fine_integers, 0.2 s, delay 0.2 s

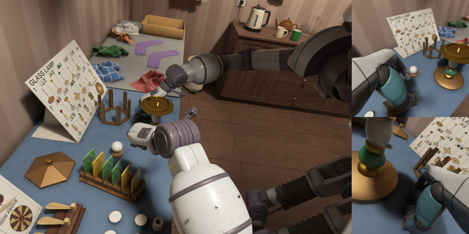R 704 -316 749, 5 2 -100, 91 41 5, 17, tips 24 32 133, 25 83 135, 9 54 93. L 659 46 923, -14 -40 -90, -94 33 -1, 27, tips 22 -25 153, 22 -91 155, 9 -55 92. Base. Camera 618 588 1481, -4 -79 -61, -99 -6 14
70444,-31552,74918,16985,26127,704,1656,2376,3191,13277,2548,8340,13540,865,5435,9296,65886,4576,92279,15924,-22586,3658,2703,2181,-2544,15295,2189,-9117,15457,882,-5457,9245,0,0,0

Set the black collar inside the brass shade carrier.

70474,-31570,74763,16977,26118,719,900,2380,3632,13371,2584,7567,13536,863,5435,9306,65940,4597,92260,15924,-22585,3654,2737,2196,-2555,15297,2182,-9104,15435,878,-5462,9231,1,-10,1
